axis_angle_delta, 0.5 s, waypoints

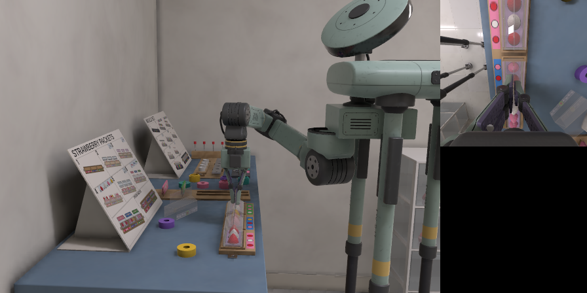R 498 22 94, 0 0 -100, 100 0 0, 1. Base. Camera 468 1220 447, 6 -98 -16, -100 -6 1

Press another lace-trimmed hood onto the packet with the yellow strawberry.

position: 0.0 0.0 -1.3; rotation: 0.59 -0.71 -0.38 0.1; gripper: 0.0
base: 0.0 0.0 0.0
